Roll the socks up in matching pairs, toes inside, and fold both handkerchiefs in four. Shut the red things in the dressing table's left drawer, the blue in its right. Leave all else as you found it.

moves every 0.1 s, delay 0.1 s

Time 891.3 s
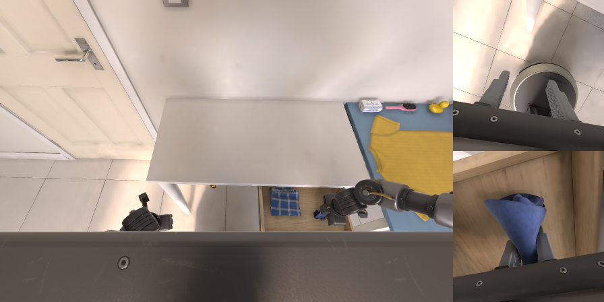C560 R607719296500600500495500400021e641604268 L445694285495598520599503512059e401632213 E500560

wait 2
R500500500
R500502500
R500503500
R499503500
R499503500
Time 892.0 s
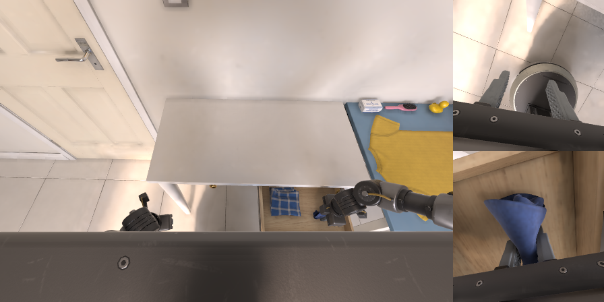C560 R607720296500600500495500400021e641605268 L445694286495598520599503512059e401632213 E500560

R500503499
R500503499
R500503500
R500503501
R500504500
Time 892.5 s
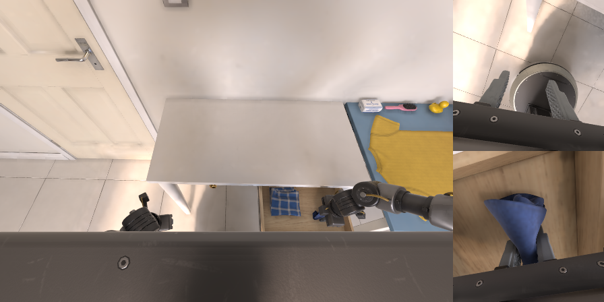C560 R607722296500600500495500400021e640606268 L445694286495598520599503512059e401632213 E500560

R500504500
R500504500
R500500500
hold
hold
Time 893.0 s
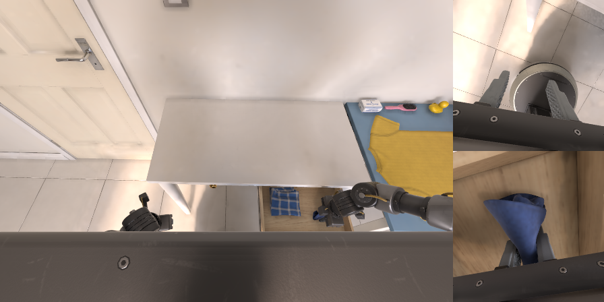C560 R607722296500600500495500400021e640606268 L445694286495598520599503512059e401632213 E500560

hold
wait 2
R500500500500500500490
R500500501500500500490
R500500501500500500490
hold
